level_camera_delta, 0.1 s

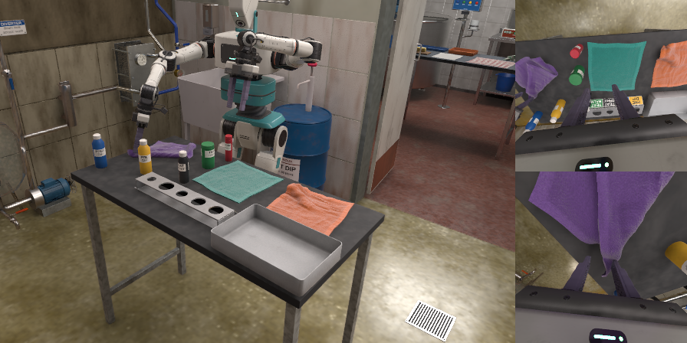R -519 759 1702, -25 95 -19, 25 -12 -96, 50. L -70 510 1582, -15 96 -22, 83 0 -55, 50. Base. Camera 791, 1 45 89, 100 -3 0

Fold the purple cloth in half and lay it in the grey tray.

R500494500500500500500 B500500500
